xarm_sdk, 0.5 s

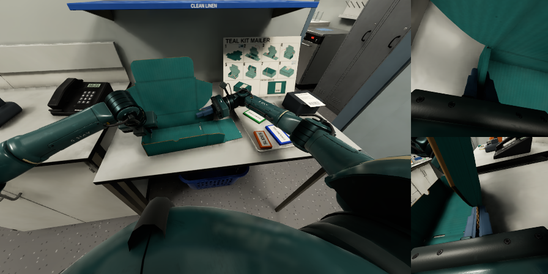R 584 -137 54, 4 97 -24, 100 -4 0, 3. L 552 85 41, 50 -3 -87, -6 -100 0, 9. Base. Head -17 46. Camera 103 -23 416, 67 -20 -72, -29 -96 0
right.set_servo_cartesian([583.7, -137.0, 53.6, 179.1, -75.9, 88.6])
right.set_gripper_position(20)
left.set_servo_cartesian([552.3, 84.6, 40.9, 179.8, -30.0, -3.2])
left.set_gripper_position(72)
base.move(0.0, 0.0, 0.0)
head.move(-16.7, 46.1)

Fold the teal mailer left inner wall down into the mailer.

right.set_servo_cartesian([584.4, -135.5, 52.8, 179.1, -75.9, 89.0])
right.set_gripper_position(25)
left.set_servo_cartesian([551.5, 84.8, 16.0, 180.1, -29.0, -3.4])
left.set_gripper_position(67)
base.move(0.0, -0.1, 0.0)
head.move(-16.5, 46.0)
